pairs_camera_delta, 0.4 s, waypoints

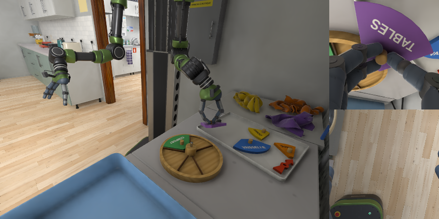R -570 -54 802, -26 96 4, -90 -26 36, 126, tips 0 -75 146, 12 74 147, -12 74 147. L 200 46 659, 6 99 11, 99 -4 -13, 4, tips 0 11 145, 12 -10 146, -12 -11 146. Base. Camera 417, 3 -90 -44

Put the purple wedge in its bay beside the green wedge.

R: position x=+0 y=+0 z=+0 | L: position x=-44 y=-1 z=-35 rotation rx=-10.5 ry=-27.7 rz=-0.2 grip=-4 thumb thumb_x=+0 thumb_y=-6 thumb_z=-2 index index_x=+0 index_y=+6 index_z=-2 middle middle_x=+0 middle_y=+5 middle_z=-1 | base forward=+0 left=+0 turn_left=+0.0
